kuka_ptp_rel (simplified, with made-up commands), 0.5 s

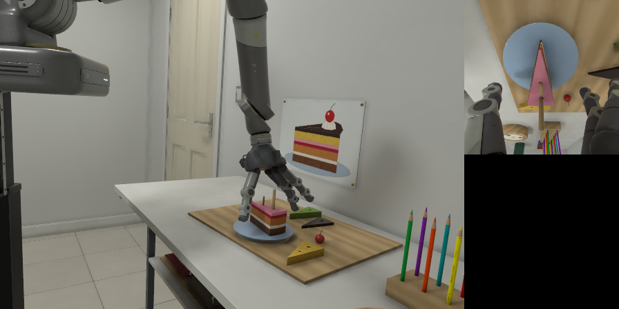R joints 2 67 32 99 -96 53 41, 593 145 87, 17 -25 -95, 87 49 3, 152, tips 0 -91 177, 30 123 158, 0 88 179, -30 124 158. Torso joints 941. Base. Camera 403 -747 365, 8 99 -15, 100 -8 6

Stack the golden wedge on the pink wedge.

PTP_REL {A1 2.83, A2 -1.57, A3 2.30, A4 0.20, A5 4.31, A6 0.45, A7 -1.17}
GRIP(126.7)
SET_thumb({thumb_x 0.0, thumb_y 17.1, thumb_z -0.1})
SET_middle({middle_x 0.0, middle_y -20.0, middle_z -0.6})
